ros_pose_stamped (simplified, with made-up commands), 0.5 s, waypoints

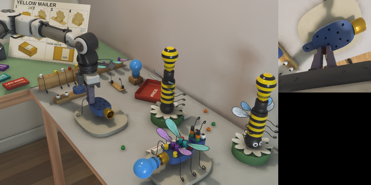R 615 -46 847, -1 -1 -100, -20 -98 1, 11. Base. Camera 135 -984 1493, 52 69 -51, 80 -60 0
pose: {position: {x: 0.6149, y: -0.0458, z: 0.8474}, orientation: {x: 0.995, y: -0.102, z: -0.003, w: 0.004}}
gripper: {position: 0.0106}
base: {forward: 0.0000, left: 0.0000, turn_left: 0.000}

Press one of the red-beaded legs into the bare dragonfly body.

pose: {position: {x: 0.6150, y: -0.0458, z: 0.8515}, orientation: {x: 0.995, y: -0.102, z: -0.004, w: 0.004}}
gripper: {position: 0.0256}
base: {forward: -0.0002, left: -0.0001, turn_left: 0.000}
